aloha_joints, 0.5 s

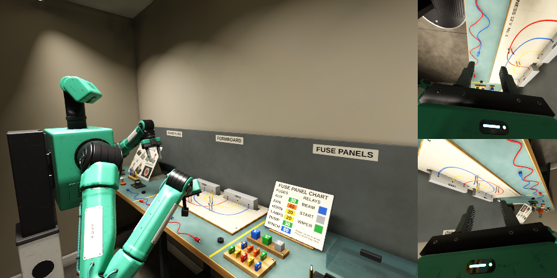R joints -19 31 41 142 -97 86 -45, 380 -346 205, 60 55 -58, -77 57 -27, 53. L joints 69 37 -51 125 -89 99 -10, 452 88 290, 3 -35 -94, 100 -5 5, 52. Torso joints 693. Base. Camera -134 -1051 563, 66 74 -13, 74 -67 -3
[1.211, 0.641, -0.898, 2.184, -1.551, 1.736, -0.179, 0.47, -0.331, 0.537, 0.721, 2.486, -1.699, 1.500, -0.794, 0.48, 0.693, 0.000, 0.000, 0.000]

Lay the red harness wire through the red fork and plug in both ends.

[1.451, 0.647, -1.343, 2.203, -1.573, 1.753, -0.019, 0.34, -0.292, 0.659, 0.438, 2.506, -1.982, 1.544, -0.744, 0.35, 0.696, 0.000, 0.000, 0.000]
